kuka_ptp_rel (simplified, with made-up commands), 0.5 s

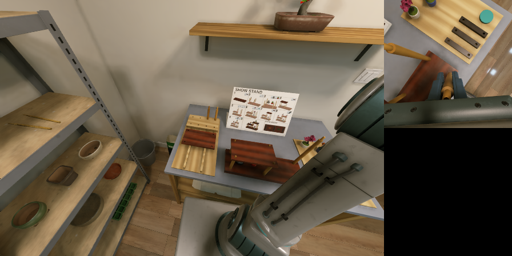R joints 29 10 -24 120 8 30 -5, 354 -370 226, 21 -29 -93, -80 -59 0, 15. Torso joints 529. Base. Camera 2 163 721, 68 10 -73, 15 -99 0

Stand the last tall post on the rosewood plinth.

PTP_REL {A1 1.76, A2 3.05, A3 1.53, A4 1.55, A5 3.31, A6 -4.24, A7 -3.00}
GRIP(0.0)
